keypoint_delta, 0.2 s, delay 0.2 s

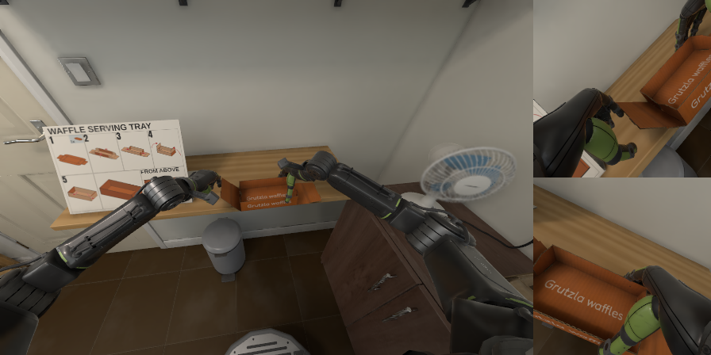R 66 485 480, -29 96 -4, -13 0 99, 96, tips 17 -16 121, 21 109 123, 4 106 126, -12 111 118, -28 100 104. L -178 455 426, 8 96 28, -22 29 -93, 31, tips 15 -15 124, 15 -79 125, 6 -44 74, -10 -40 66, -22 -39 60. Base. Head -7 42. Camera 525, 0 67 74, 100 0 0

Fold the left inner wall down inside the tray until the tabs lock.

R500505499498498501501501493t498514503i500483504m500488502r500499501l500501500 L528504512505501502529495501t500500500i500500500m500500500r500500500l501500499 B500500500
